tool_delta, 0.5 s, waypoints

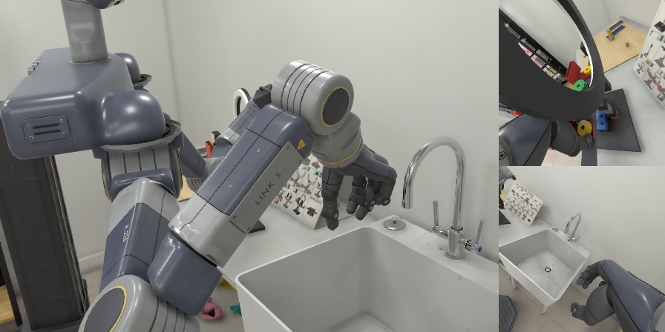R 111 334 655, -11 99 13, 76 0 65, 35, tips 15 22 124, 23 71 126, 7 72 126, -10 41 66, -21 39 60. L -77 589 1555, -3 100 -4, 73 0 -69, 23, tips 15 -28 124, 23 -65 125, 6 -66 125, -9 -40 64, -21 -39 58. Base. Camera 828, -3 36 93, 100 8 0

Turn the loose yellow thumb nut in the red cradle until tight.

R500500500500500500501t500500500i501500500m500500500r500500499l500500500 L500500500505499614485t500489497i499504499m500504499r500500495l500500496 B500500500
